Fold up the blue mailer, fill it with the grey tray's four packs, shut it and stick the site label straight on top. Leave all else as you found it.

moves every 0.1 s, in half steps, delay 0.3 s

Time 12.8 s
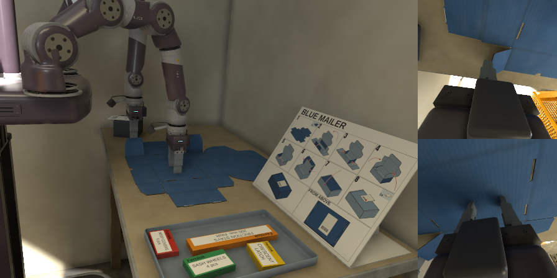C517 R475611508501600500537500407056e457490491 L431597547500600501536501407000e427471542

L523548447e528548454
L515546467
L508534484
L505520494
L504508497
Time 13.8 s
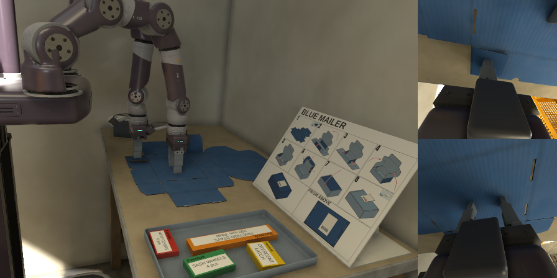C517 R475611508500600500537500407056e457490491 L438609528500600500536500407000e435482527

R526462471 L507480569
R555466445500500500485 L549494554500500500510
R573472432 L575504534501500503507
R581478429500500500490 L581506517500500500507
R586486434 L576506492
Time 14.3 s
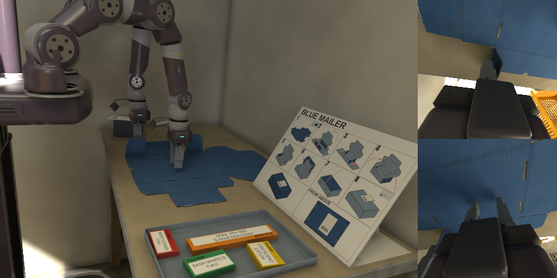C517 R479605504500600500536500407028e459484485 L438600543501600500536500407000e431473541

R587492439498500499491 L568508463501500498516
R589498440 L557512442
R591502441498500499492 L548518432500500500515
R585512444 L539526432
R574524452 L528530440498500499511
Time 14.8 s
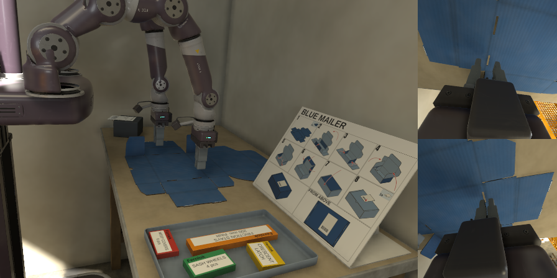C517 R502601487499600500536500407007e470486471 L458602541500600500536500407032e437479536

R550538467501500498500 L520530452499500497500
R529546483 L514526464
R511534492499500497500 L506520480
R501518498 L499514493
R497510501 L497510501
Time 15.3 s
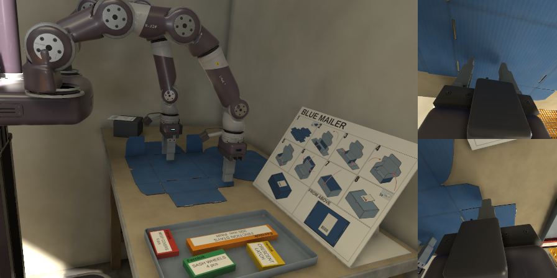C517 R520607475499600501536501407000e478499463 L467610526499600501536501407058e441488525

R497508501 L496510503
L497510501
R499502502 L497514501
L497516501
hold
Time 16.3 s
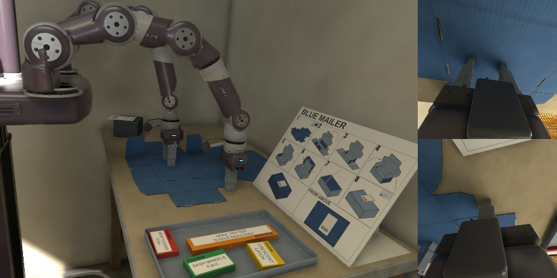C517 R521612475500600500536500407000e478502463 L468612524500600500535500407058e442490525

R495498511
R495496509
R498484508
R496468512
R493452519
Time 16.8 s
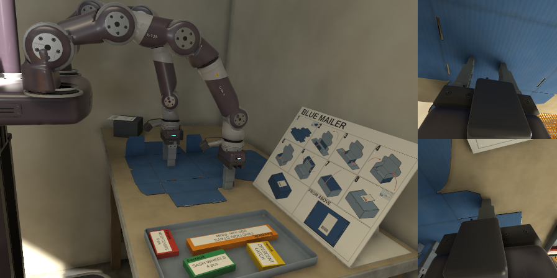C517 R520612478500600500536500407000e478502465 L468612524500600500535500407058e442490525

R489444526
R484446539
R481456551
R472480571
R465508590
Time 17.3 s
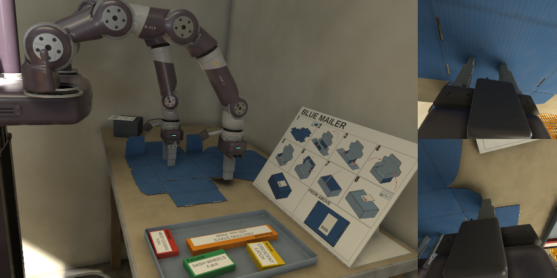C517 R519601481500600499536499407000e475492467 L468612524500600500536500407058e442490525

R466532588
R471544575
R478548552
R485546533
R494534517
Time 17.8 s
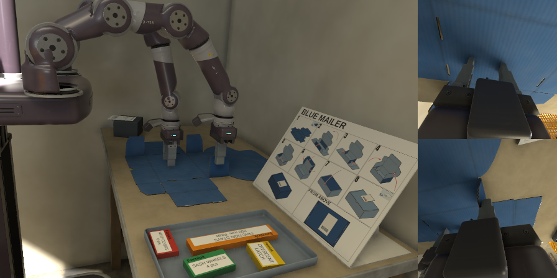C517 R510603503500600499536499407000e470495480 L468612524500600500536500407058e442490525

R496518507
R499506502
R500500500
R505474487
R511446470
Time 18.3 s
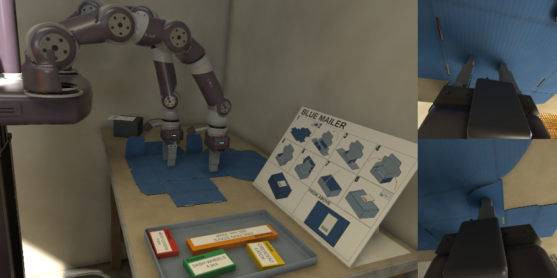C517 R509610507500600500536500407000e470502483 L468612524500600500536500407058e442490525

R522444444
R523460424
R490476419
R449488420
R425496423
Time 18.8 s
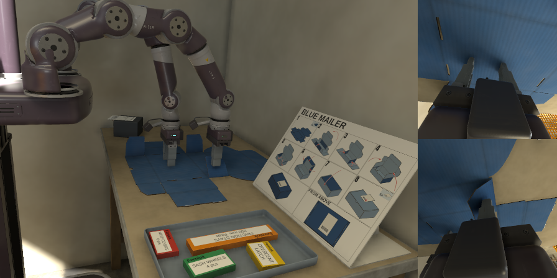C517 R512600496500600501536500407000e471492475 L468612524500600500536500407058e442490525

R419500425
R418506427
R418510427
R416512428
R415512429
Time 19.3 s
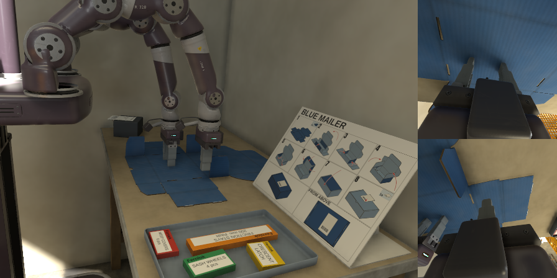C517 R497599478500600501536501407000e467480465 L468612524500600500536500407058e442490525

R419518434
R426526442
R440534458e519526481 Le501514498
R457538474
R479530489
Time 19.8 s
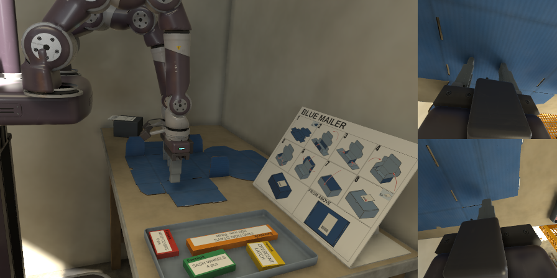C517 R475604459500600500536500407000e465479456 L468612524500600500536500407058e442490525

R495518497
R497508501
R499506502498500499500
hold
R502502501
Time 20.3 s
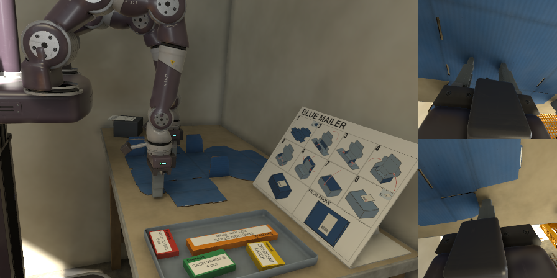C517 R468611454500600501536501407000e469485454 L468612524500600500536500407058e442490525

hold
hold
hold
R496500507
R494500515
R494498515
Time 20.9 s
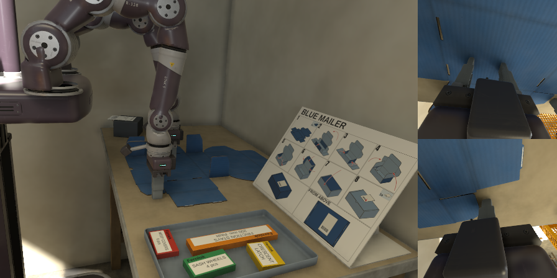C517 R468612454500600500536500407000e469486455 L468612524500600500536500407058e442490525

R495498511
R496498507
R498496508
R498484508
R497468510
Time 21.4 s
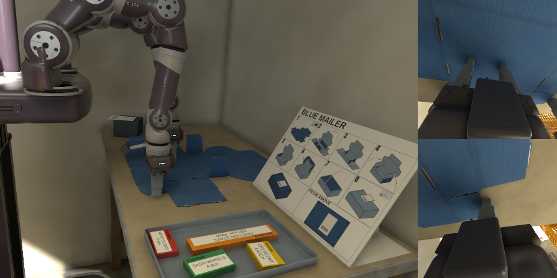C517 R466612457500600500536500407000e468486458 L468612524500600500536500407058e442490525

R494454517
R491446527
R487448538
R482458549
R475482570
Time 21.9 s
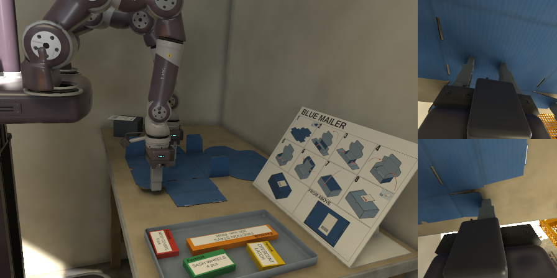C517 R466604459500600499536499407000e464476460 L468612524500600500536500407058e442490525

R469508587
R468540589
R475546575
R482548553
R487546534
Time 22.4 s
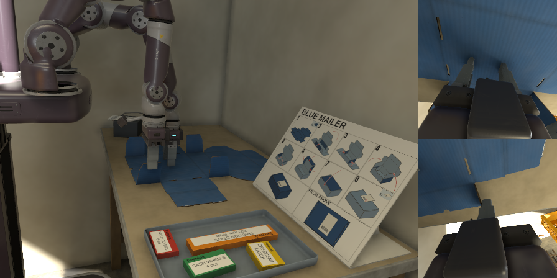C517 R458600478500600499536499407000e455474476 L468612524500600500536500407058e442490525

R494534517
R497520505
R499508502
R501498498 L497514501
R506472488 L497506501
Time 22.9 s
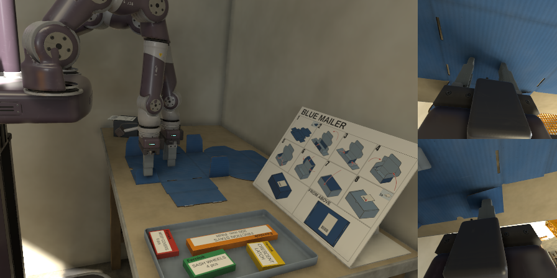C517 R455610486500600500536500407000e453484484 L468612524500600500536500407058e442490525

R513446471 L496496503
R522444444 L497482501
R527460426500494500511 L498470499500498500504
R522478430500468500500 L499478493
R518490444500440500513 L505492487500500500505
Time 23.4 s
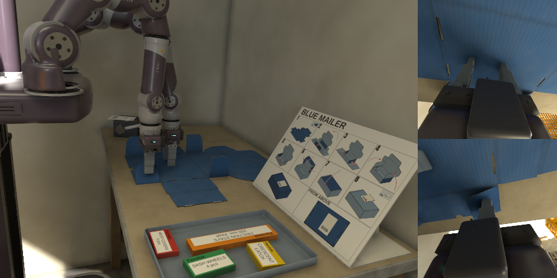C517 R458602480500600500536500407000e454475476 L468611524500600500536500407058e441489525

R516496452498426499500 L504502484
R516496456498422499514 L503502486500500500503
R511498465498422499500 L502500487
R507504477498422499520 L504502488
R498514499498422499500e499518502 L504504488
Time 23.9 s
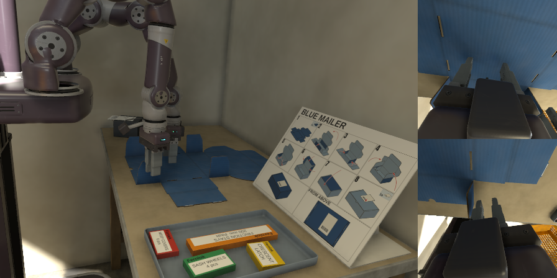C517 R463599465500600501573501431035e456473461 L469609522500600500536500407068e441487523

R491522518500422500519e495522518 L503504490500500500504
R485524528500426500500 L502504492
R483522529498432499511 L499504493
R485520524500444500500 L500504496
R490516520501456498500 L499508497
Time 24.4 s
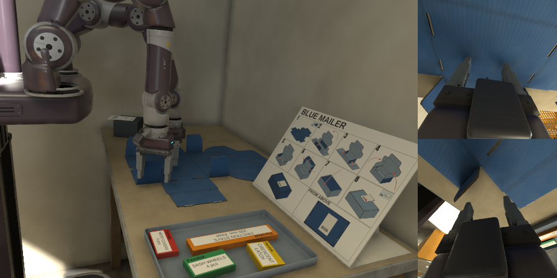C517 R463603464499600500600501497075e455477462 L470610518499600501536501407072e441489521

R495508511501476498500e496508507 L498510499
R495502504500492500500e501502503 L497510501
R497500501e504500500 L497510501
Re503500499 L497510501
Re502498496 L497512501
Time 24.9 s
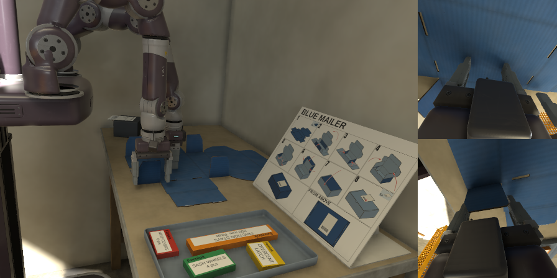C517 R461607469500600500593500537086e453481465 L470612517499600500536501407072e442491520

Re498498499 L497516501500500500500
Re501498498
Re501498498
Re501498498
Re501498498
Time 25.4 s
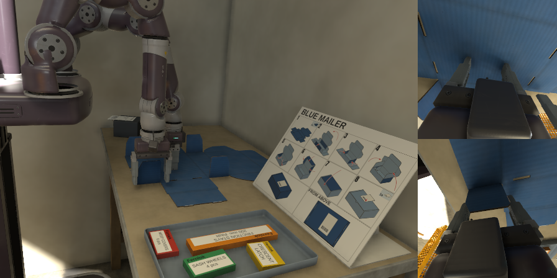C517 R460607469500600500593500537086e453481465 L470612517500600500536500407071e442492520

hold
hold
R492498529 L497518501
R487496556
R497484546 L497520501
R511472522
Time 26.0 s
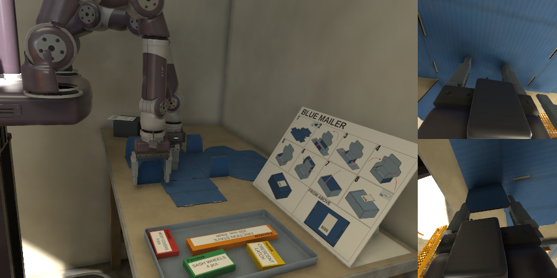C517 R460607471500600500593500536086e452481467 L470612517500600500536500407071e442492520

R520466510
R522466509
R531466514
R538468517
R542476519
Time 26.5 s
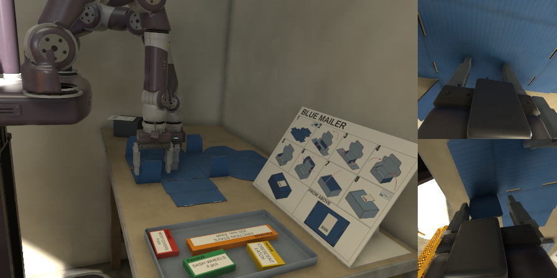C517 R461600478500600499593501537087e455474474 L470612517500600500536500407071e442492520

R538486517 L497520501
R538490513502500496500
R540488518
R553488527503500499500
R566490534504500500500
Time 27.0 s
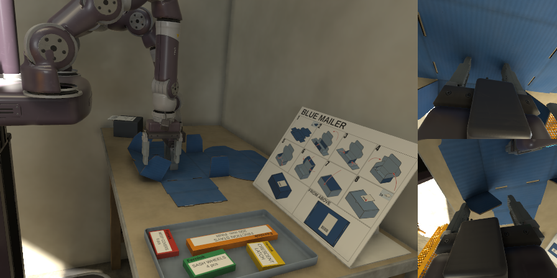C517 R467595480499600498593501537088e461469476 L471612517500600500536500407071e442492520

R568500530
R556512522
R548516520
R539518516 L497516501
R527514509 L501506503
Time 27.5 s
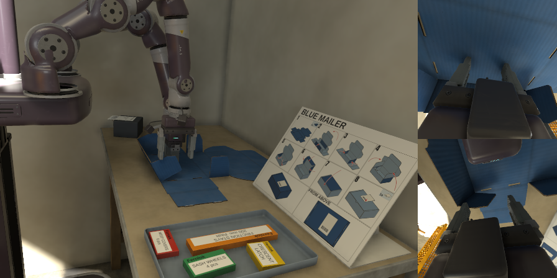C517 R480592485498600499593502536087e463470476 L471612517500600500536500407071e442492520

R513508505 L502492505
L502470505
R502506501 L497448501500500500497
L489434495
L482428491500500500496
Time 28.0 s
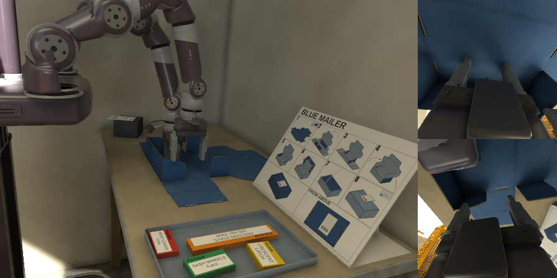C517 R487594488498600499593502536087e465473476 L471610518500600500536500407072e441489521

L475424487
L463428484500500500496
L446452479
L434482475
L443508480
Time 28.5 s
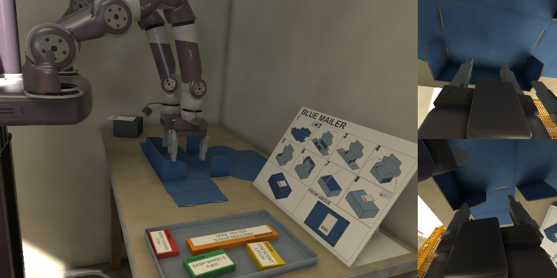C517 R486594488498600499593502536087e465473476 L467593516501600500536500407060e432472520

L462520487
L480516494
L492506498499500502497
hold
hold
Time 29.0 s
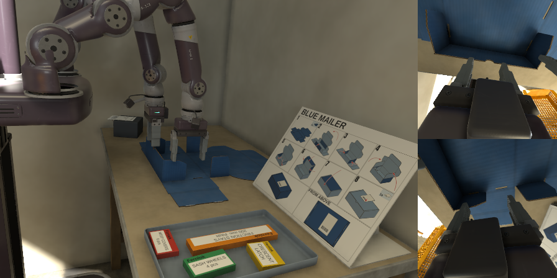C517 R486594488498600499593502536087e465473476 L454591511501600500536500407060e428469516

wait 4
L497498501
hold
L497500501
hold
hold
hold
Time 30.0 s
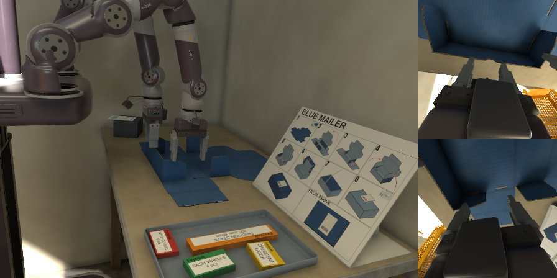C517 R486594488498600499593502536086e465473476 L454592511500600500536500407057e429469516

L500502500
L502508501500498500500
L502510501
L500508500
L498508499
R502504501 L498512499
R502492501 L498514499
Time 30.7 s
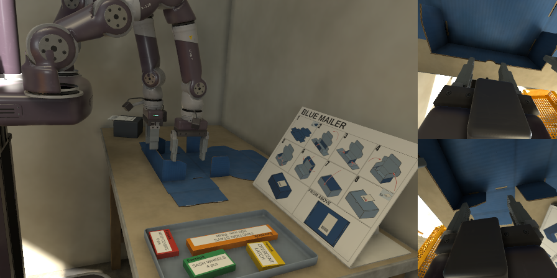C517 R486594488498600499593502536086e465473476 L454593511500600500537500407058e429471516

R502482501 L498516499
R500484500
R505492498
R533494488
R566498480500498500500
